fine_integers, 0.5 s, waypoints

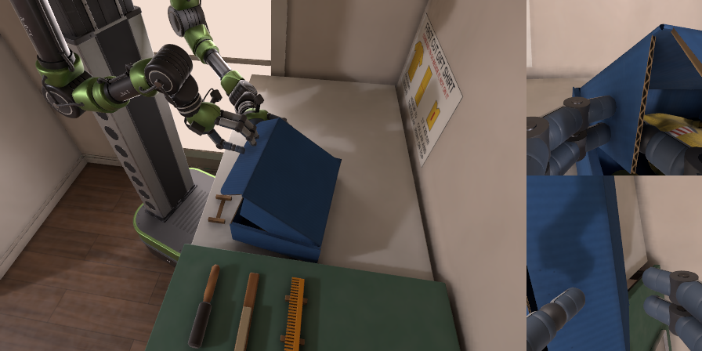R 468 -126 227, 77 26 -58, 58 7 81, 42, tips 0 -30 146, 12 29 147, -12 29 147. L 501 38 130, 99 -14 -8, -13 -99 6, 0, tips 0 9 144, 12 -7 145, -12 -9 146. Base. Camera 773 -562 730, -33 56 -76, 87 49 -2
46807,-12602,22675,15239,18832,10616,4241,0,-3045,14565,1152,2899,14694,-1151,2913,14702,50103,3827,13002,22108,-849,20355,0,0,868,14371,1151,-697,14500,-1151,-859,14581,0,0,0

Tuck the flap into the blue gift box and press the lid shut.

47307,-11334,20918,14954,19084,10388,4411,0,-3106,14551,1151,2851,14691,-1151,2904,14701,50137,3795,12932,22118,-853,20298,96,0,1002,14399,1151,-890,14500,-1151,-1046,14570,-2,-10,-4
